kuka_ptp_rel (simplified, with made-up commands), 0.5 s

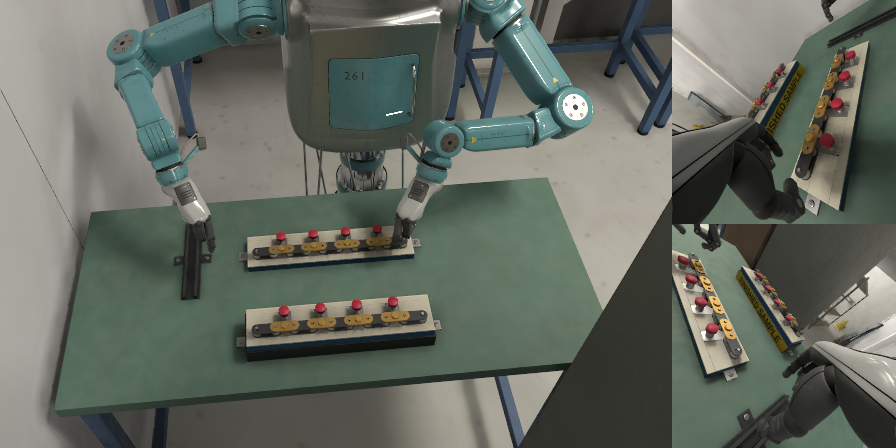R joints -21 68 17 119 72 -54 -6, 388 -394 103, 0 1 -100, 91 42 0, 45, tips 15 5 125, 15 88 126, 7 43 74. L joints 58 35 -80 122 30 -71 52, 397 46 69, 0 0 -100, -82 57 0, 22, tips 16 -21 107, 17 -73 108, 6 -43 73. Torso joints 370. Base. Camera 1254 -188 1170, -63 6 -78, 10 100 -1

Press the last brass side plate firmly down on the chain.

R: PTP_REL {A1 -0.05, A2 0.06, A3 0.25, A4 0.05, A5 0.15, A6 -0.13, A7 0.00}
R: GRIP(45.1)
L: PTP_REL {A1 1.21, A2 16.38, A3 4.22, A4 10.89, A5 4.81, A6 -0.38, A7 3.28}
L: GRIP(44.9)
L: SET_thumb({thumb_x -1.2, thumb_y 9.1, thumb_z 11.8})
L: SET_index({index_x -0.1, index_y -8.3, index_z 10.3})
SET_torso({t1 -1.2})
